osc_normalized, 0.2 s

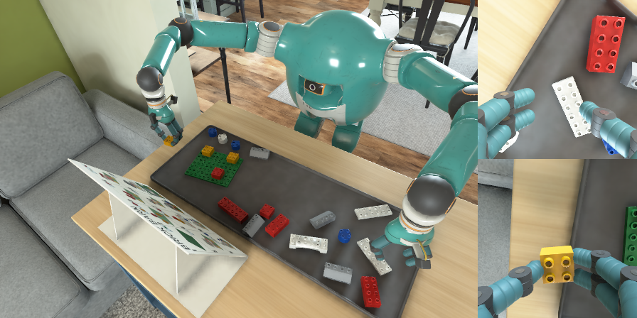R 574 -372 72, 1 0 -100, -9 100 0, 25, tips 0 -21 145, 12 21 146, -12 21 146. L 650 381 73, -1 1 -100, 44 -90 -1, 44, tips 0 31 145, 12 -31 147, -12 -30 146. Base. Camera 1089 293 775, -56 -41 -72, -52 85 -8

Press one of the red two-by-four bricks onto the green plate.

[0.014, 0.028, 0.001, 0.000, -0.002, 0.015, 0.84, 0.000, 0.000, 0.000, 0.000, 0.000, 0.000, 0.000, 0.000, 0.000, -0.016, 0.032, -0.001, 0.000, 0.000, 0.014, 0.30, 0.000, 0.000, 0.000, 0.000, 0.000, 0.000, 0.000, 0.000, 0.000, 0.000, -0.003, -0.006]
